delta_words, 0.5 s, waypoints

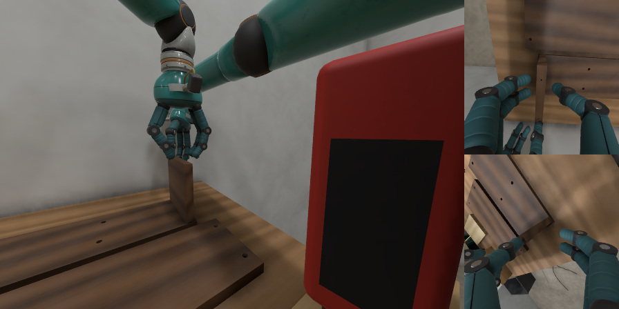R -157 63 435, -1 91 -42, 2 42 91, 56, tips 0 -38 145, 12 35 147, -12 35 146. L -102 37 317, 1 100 2, -82 2 -58, 31, tips 0 24 145, 12 -24 147, -12 -23 146. Base. Camera 198, 0 14 99, 100 0 0

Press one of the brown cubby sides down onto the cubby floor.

R down 27 near 1 tipaway 1 tipright 1 close 13t500503502i500501500m500501500 L away 1 open 1t500500500i500500500m500501500 B500500500
